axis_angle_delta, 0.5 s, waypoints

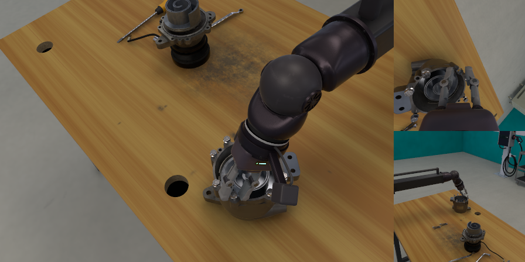R 137 1196 127, 4 49 -87, 45 77 45, 22. Camera -48 1348 628, 51 -30 -81, -65 -75 -13

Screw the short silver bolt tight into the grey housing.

position: 0.0 0.0 0.0; rotation: -0.03 -0.49 0.87 55.0
